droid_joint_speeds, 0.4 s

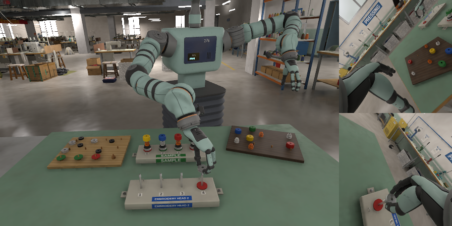R joints 58 44 -44 58 75 -61 26, 661 -295 96, 0 -1 -100, 98 18 0, 21, tips 13 21 104, 20 55 105, 5 55 105. L joints 90 92 -96 131 75 -49 66, 426 260 206, 0 0 -100, -94 34 0, 81, tips 13 10 103, 18 -89 104, 3 -90 105. Torso joints 320. Base. Camera 1086 -541 457, -87 31 -37, 35 94 -3

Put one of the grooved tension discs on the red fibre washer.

[-0.02, -0.02, -0.01, -0.02, -0.02, 0.03, -0.01, 0.92, 0.000, 0.000, 0.000, 0.000, 0.000, 0.000, 0.000, 0.000, 0.000, 0.00, 0.00, 0.00, 0.00, 0.00, 0.00, 0.00, 0.00, 0.000, 0.000, 0.000, 0.000, 0.000, 0.000, 0.000, 0.000, 0.000, 0.000, 0.000, 0.000, 0.000]
